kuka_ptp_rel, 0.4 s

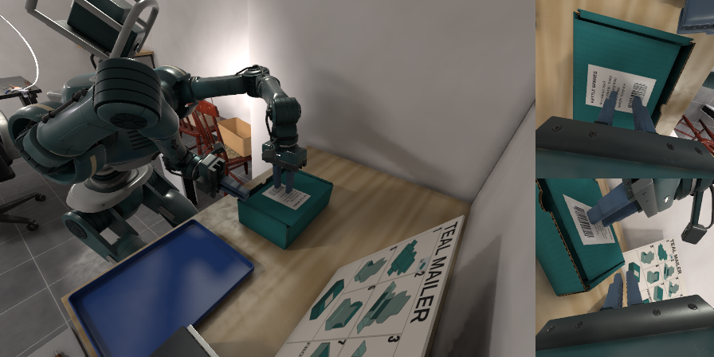R joints 120 7 -132 137 -144 103 67, 436 -98 123, 95 -15 -26, 23 -21 95, 8. L joints 100 9 -95 73 -81 88 -49, 516 -6 102, 4 -2 -100, -93 37 -5, 28. Torso joints 258. Base. Camera 632 -560 512, -23 79 -56, 96 29 1

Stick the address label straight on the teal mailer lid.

R: PTP_REL {A1 5.33, A2 -0.64, A3 -1.36, A4 0.70, A5 16.12, A6 2.97, A7 8.79}
R: GRIP(9.2)
L: PTP_REL {A1 -1.41, A2 0.54, A3 -0.90, A4 1.43, A5 -1.05, A6 -1.62, A7 0.78}
